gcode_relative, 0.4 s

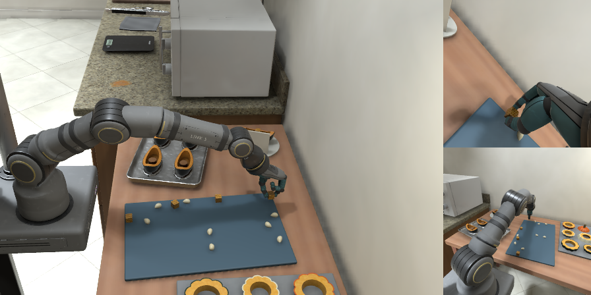R 681 -19 908, 0 0 -100, 100 5 0, 6, tips 13 25 104, 14 51 106, 6 37 58. Base. Camera 412 -975 1746, 10 81 -58, 99 -9 5

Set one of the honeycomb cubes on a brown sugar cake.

G91 G1 X-44.4 Y67.3 Z23.7 A0.1 B0.4 C-3.1 S0.0
